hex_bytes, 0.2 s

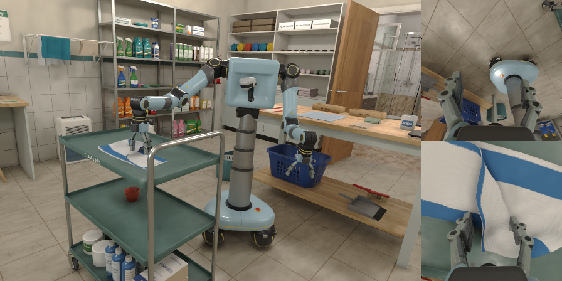R -318 416 1236, 0 100 -4, -92 2 38, 74. L 507 540 1342, 0 97 23, -100 0 0, 104. Camera 1233, 2 27 96, 100 -6 0

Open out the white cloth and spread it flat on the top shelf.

8028457E282E80380A749800800800800800800000
